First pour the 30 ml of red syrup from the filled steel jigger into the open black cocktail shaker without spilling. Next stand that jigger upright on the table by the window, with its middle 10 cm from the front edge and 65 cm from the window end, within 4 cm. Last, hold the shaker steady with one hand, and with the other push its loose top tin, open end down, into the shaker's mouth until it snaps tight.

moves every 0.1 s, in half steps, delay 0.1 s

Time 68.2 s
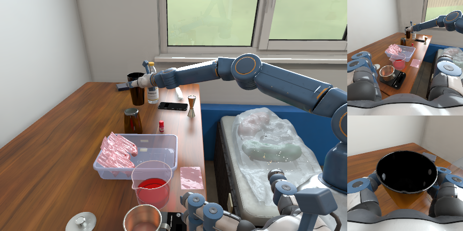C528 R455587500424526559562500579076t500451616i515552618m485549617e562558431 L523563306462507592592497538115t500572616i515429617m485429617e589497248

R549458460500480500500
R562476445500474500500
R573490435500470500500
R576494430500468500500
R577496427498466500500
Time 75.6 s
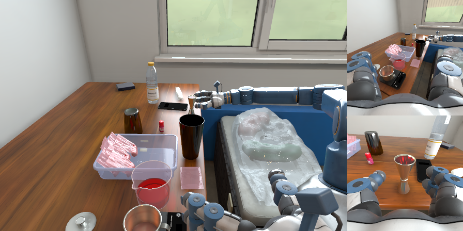C528 R528612490402517508509500600068t500454616i515546618m485544617e647587445 L523563306462507592592497538115t500572616i515429617m485429617e589497248

R476522503t500512500i500488500m500488500
R482514502t500508500i500488500m500492500
R490508500t500504499i500497499m500497499
R496502501t500502500i500498500m500498500
R498500500i500498500
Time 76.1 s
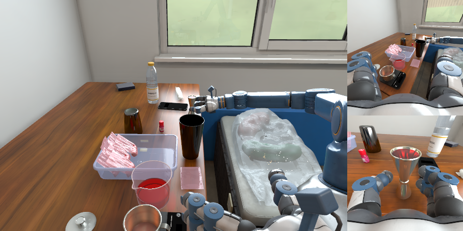C528 R522617490402517508509500600044t500466616i515533617m485533617e641592446 L523563306462507592592497538115t500572616i515429617m485429617e589497248

Rt500505499i500494499m500495499
Rt500502500i500498500m500498500
Rt500502500i500498500m500498500
Rt500505499i500496499m500496499
Rt500504500i500495500m500496500
Rt500504500m500496500
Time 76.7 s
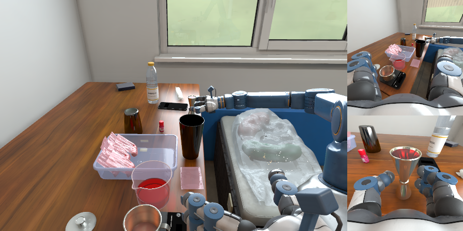C528 R522617490402517509509500600037t500470616i515530617m485530617e640592446 L523563306462507592592497538115t500572616i515429617m485429617e589497248

Rt500503501i500496501m500497501
Rt500504500i500496500m500496500
Rt500504500i500495500m500496500
Rt500505500i500494500m500495500
Rt500504500i500495500m500495500
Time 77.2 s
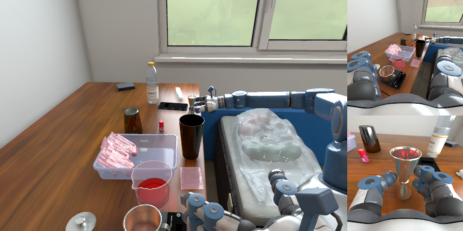C528 R522617490402517509509500600026t500475616i515524617m485525617e640592446 L523563306462507592592497538115t500572616i515429617m485429617e589497248

Rt500504500i500495500m500495500
Rt500499500i500499500m500495500
Rm500495500
Rm500495500
Rm500494500
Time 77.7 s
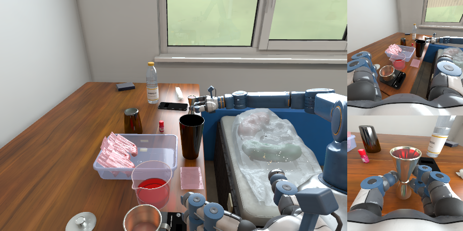C528 R522617490402517509509500600020t500477616i515521618m485519618e640592446 L523563306462507592592497538115t500572616i515429617m485429617e589497248

Rt500503499i500496499m500498499
Rt500508497i500493497m500496497
Rt500512494i500490495m500493495
Rt500512494m500492495
Rt500509495m500493496
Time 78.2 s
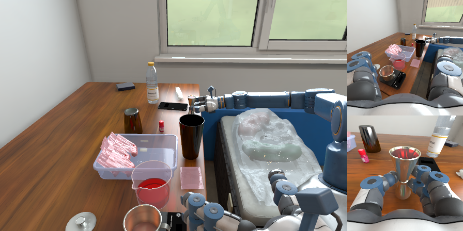C528 R522617490402517509509500600017t500478616i515519617m485516617e640592446 L523563306462507592592497538115t500572616i515429617m485429617e589497248

Rt500507497i500493497m500494497
hold
hold
hold
hold
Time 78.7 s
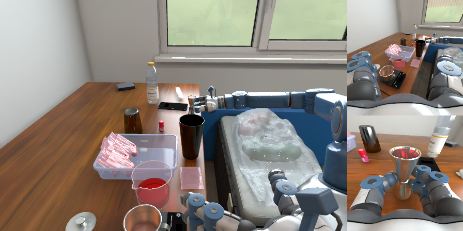C528 R522617490402517509509500600016t500478615i515519617m485516617e640592446 L523563306462507592592497538115t500572616i515429617m485429617e589497248

hold
hold
hold
hold
R500494500
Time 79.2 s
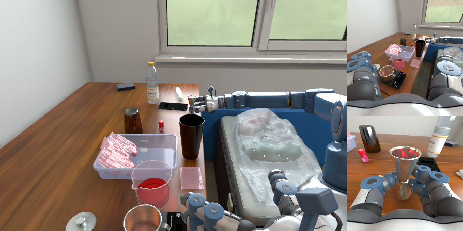C528 R522617490402517509509500600016t500478615i515519617m485516617e640592446 L523563306462507592592497538115t500572616i515429617m485429617e589497248

R502488498
R501478494
R501468494
R500458492500498500500
R500448488500496500500t500508496i500492496
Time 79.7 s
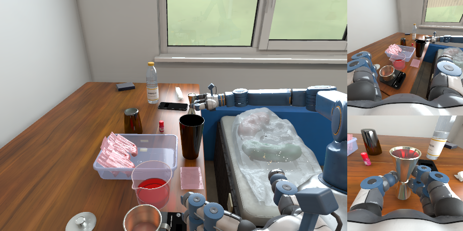C528 R522613489402517509509500600016t500478615i515519617m485516617e642588447 L523563306462507592592497538115t500572616i515429617m485429617e589497248

R499436484500496500500t500509496i500491496m500493497
R501428484500496500500t500510495i500490495m500492496
R500422482500496500500t500511494m500492495
R500420478500494500500
R498424472500492500500
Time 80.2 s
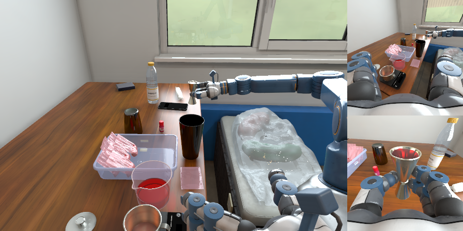C528 R522595485402517505505500600016t500478615i515519617m485516617e644574448 L523563306462507592592497538115t500572616i515429617m485429617e589497248

R499432465500492500500
R499442455500490500500
R500452449500488500500
R498462441500486502500e511484494
R499472433500484502500e511490494
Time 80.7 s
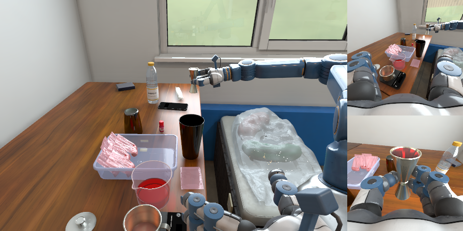C528 R522578474402518497497500600016t500479615i515519617m485516617e646560446 L523563306462507592592497538115t500572616i515429617m485429617e589497248

R497484425500482500500e507496496
R498492419500480500500e505496497
R497494415500478500500e505496497
R499498414500478500500
R498498419500480500500
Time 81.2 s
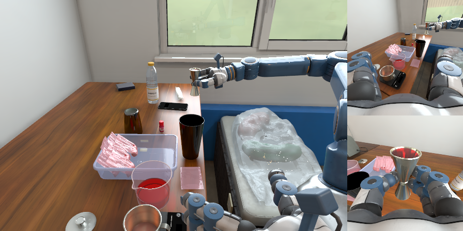C528 R521574453404517480480500598016t500479615i515519617m485516617e649558445 L523563306462507592592497538115t500572616i515429617m485429617e589497248

R499498425498482500500
R499500433500484500500
R499500443500488500500
R499498455500490500500
R499498465500490500500
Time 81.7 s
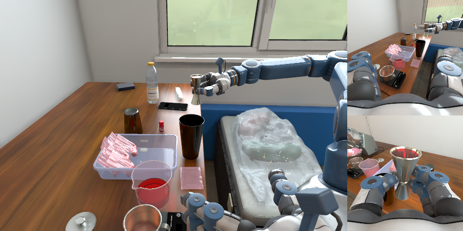C528 R521574434408517465465500594016t500479615i515519617m485516617e648558445 L523563306462507592592497538115t500572616i515429617m485429617e590497248

R499500476
R499500486500496500500
R500500492
hold
hold
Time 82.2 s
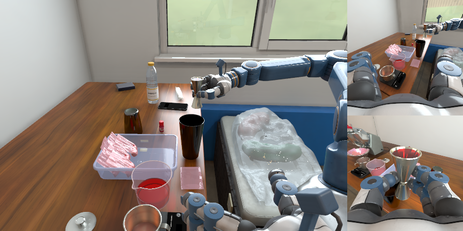C528 R521574428410518460460500591016t500479615i515519617m485516617e647558446 L523563306462507592592497538115t500572616i515429617m485429617e590497248

R500498502
hold
hold
hold
hold
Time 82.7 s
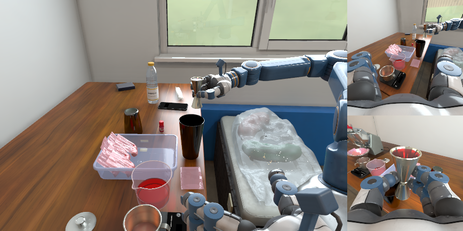C528 R521574428410518460460500591016t500479615i515519617m485516617e647558446 L523563306462507592592497538115t500572616i515429617m485429617e590497248

hold
hold
hold
R499500496
R498502490
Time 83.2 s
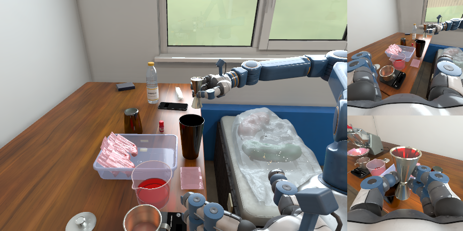C528 R521574428410518460460500591016t500479615i515519617m485516617e647558446 L523563306462507592592497538115t500572616i515429617m485429617e590497248

R497504484
R496506478
R493506473502500500500
R492506471504500499500
R493504475509498496500
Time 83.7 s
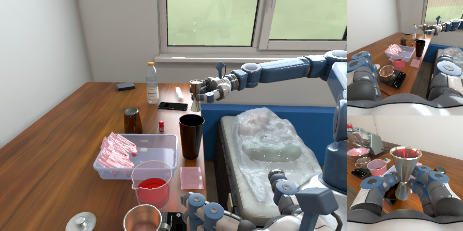C528 R520575423410518460460500591016t500479615i515519617m485516617e645557446 L523563306462507592592497538115t500572616i515429617m485429617e590497248

R496502482515498491500
R498500490522496489500
R497496496527494491500
R496494501531492492500
R496496501533490491500
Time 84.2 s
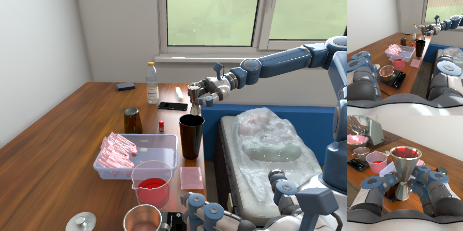C528 R518575419413530462456488589016t500479615i515519617m485516617e642544444 L523563305462507592592497538115t500572616i515429617m485429617e590497248

R494498499534488495500
R492498500533486500500
R493500504533486502500
R495502505531486504500
R493504507532484506500
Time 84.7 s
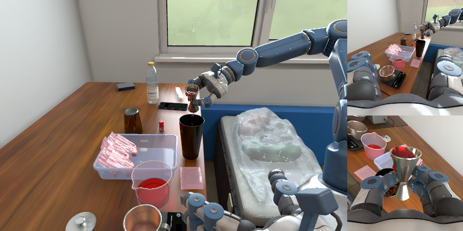C528 R516575419418545464446463576016t500479615i515519617m485516617e636533440 L523563306462507592592497538115t500572616i515429617m485429617e590497248

R493506514530482508500
R491508516531482510500
R489510518531484510500
R489510518529484511500
R489508518529482513500
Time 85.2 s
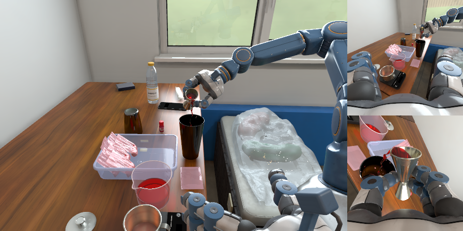C528 R514577423420549465440439552016t500479615i515519617m485516617e633535442 L523563306462507592592497538115t500572616i515429617m485429617e590497248

R489508515529482513500
R488508511529482513500
R489508506527482515500
R489508506528484517500
R490506502528484517500
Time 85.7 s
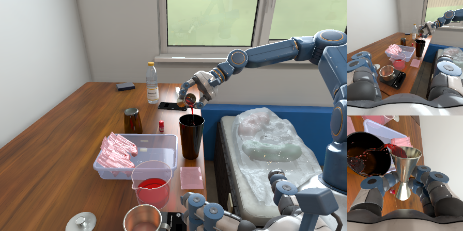C528 R511580426420548464443421522016t500479615i515519617m485516617e631542446 L523563305462507592592497538115t500572616i515429617m485429617e590497248

R493506497528484517500
R495504493528484517500
R495504493528484517500
R495502493528484517500
R496500491528484517500
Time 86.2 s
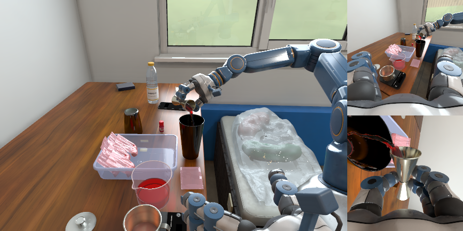C528 R508582426418545464456411491016t500479615i515519617m485516617e630549449 L523563306462507592592497538115t500572616i515429617m485429617e590497248

R498494490528484519500
R500492490526484519500
R500492490526486519500
R500490490526486519500e505528505
R502488489526486519500e507530505
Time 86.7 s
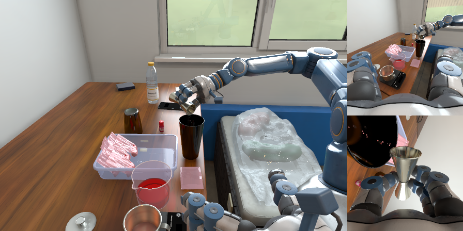C528 R508581423416539463475411462016t500479615i515519617m485516617e631556450 L523563306462507592592497538115t500572616i515429617m485429617e590497248

R502490491526488517500e507522503
R502492491521490514500e504516501
R502492491516492511500t500507497i500493497m500495498e504514501
R503494495512496508500
R502496498507498505500
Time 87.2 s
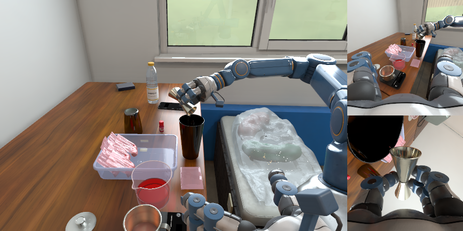C528 R508578421414535462493419441016t500479615i515519617m485516617e632562451 L523563305462507592592497538115t500572616i515429617m485429617e589497248

hold
hold
hold
hold
hold
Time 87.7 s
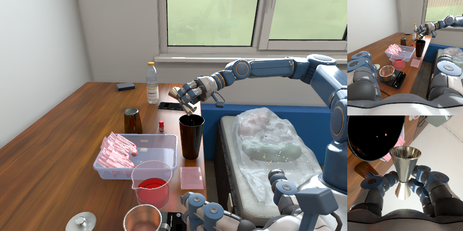C528 R508578420414534462495421439016t500478615i515519618m485516617e632562451 L523563306462507592592497538115t500572616i515429617m485429617e589497248

hold
hold
hold
R500498502498500498500
R501496504493502497500
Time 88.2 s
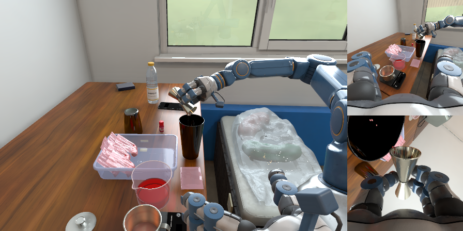C528 R508578420414534462495421439016t500478615i515519618m485516617e632562451 L523563306462507592592497538115t500572616i515429617m485429617e589497248

R499496506487506496500m499494497
R500496508482508493500
R500494510478508490500
R498492513473510487500
R499492515469512486500
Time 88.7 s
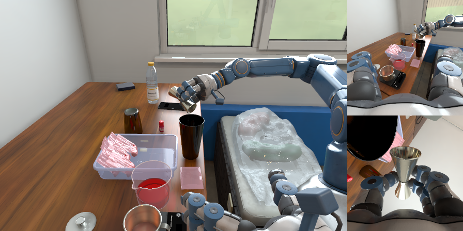C528 R508577422414534462488414451016t500478615i515519618m485516617e632561451 L523563306462507592592497538115t500572616i515429617m485429617e589497248

R499494515469514486500
R499496516469514488500
R500498518467514488500
R500504520467514488500
R498508523467514490500
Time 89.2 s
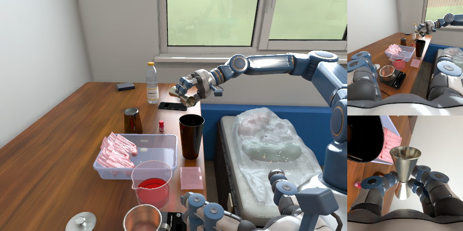C528 R508576427414534463472406481016t500478615i515519618m485516617e632559450 L523563305462507592592497538115t500572616i515429617m485429617e589497248

R498510523467514490500
R499512525467514490500
R499514525468514492500
R499516525468514492500
R499516525466514493500
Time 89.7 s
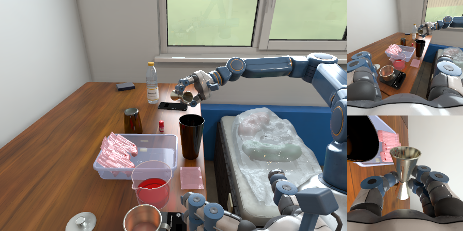C528 R507579433412530464463408515016t500478615i515519618m485516617e633561450 L523563305462507592592497538115t500572616i515429617m485429617e589497248

R498514523466514493500
R499514525468514492500
R499514525468514492500
R499514525466514493500
R499516525466512493500
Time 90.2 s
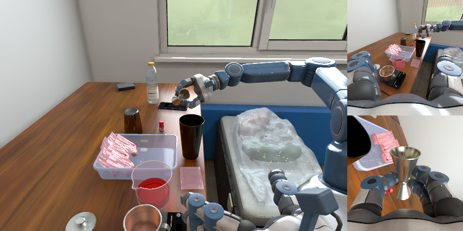C528 R507583440409526467460422548016t500478615i515519618m485516617e633565451 L523563306462507592592497538115t500572616i515429617m485429617e589497248

R498516523466512493500
R500520518466512493500
R499524515466512493500
R500528510466510493500
R499534506466510493500
